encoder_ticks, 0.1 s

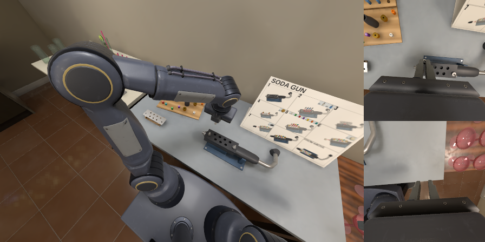R joints -11 -15 -33 108 -27 79 -17, 266 -420 182, 0 0 -100, -1 -100 0, 20. L joints -47 12 -13 111 -29 56 47, 398 80 170, 30 0 -95, 0 -100 0, 6. Torso joints 495. Base. Head 33 54. Camera 32 38 619, 49 31 -81, 54 -84 0
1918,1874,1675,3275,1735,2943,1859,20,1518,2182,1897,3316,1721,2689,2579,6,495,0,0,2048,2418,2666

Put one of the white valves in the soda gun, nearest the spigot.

1918,1874,1675,3275,1735,2942,1859,20,1485,2183,1915,3353,1714,2679,2645,0,495,0,0,2048,2418,2666
